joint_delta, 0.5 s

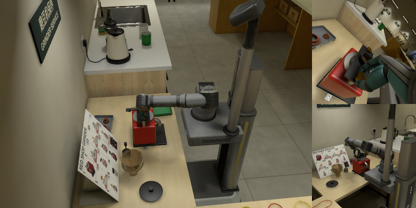R joints 94 -62 92 104 25 79 90, 414 71 215, 1 0 -100, -15 -99 0, 20, tips 12 22 104, 21 54 106, 6 55 105. Torso joints 508. Base. Camera 433 1270 1252, -6 -78 -62, -100 8 -1

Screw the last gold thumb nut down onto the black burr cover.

R738489586305606809947485t504522492i498489497m500490496 T501 B500500500
